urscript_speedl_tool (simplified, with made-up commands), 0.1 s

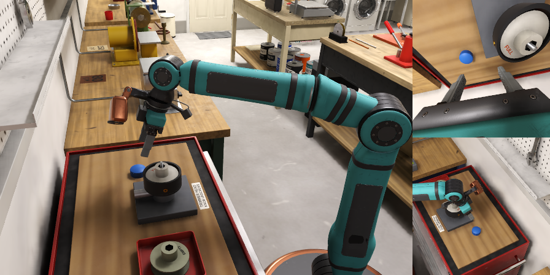R -173 539 867, -34 94 -7, 22 0 -98, 73. Camera 687, 0 51 86, 100 -1 0

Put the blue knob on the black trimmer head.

speedl(in_tool([-0.013, -0.104, 0.135, -0.09, 0.58, -0.36]), a=5)
rq_move(86)
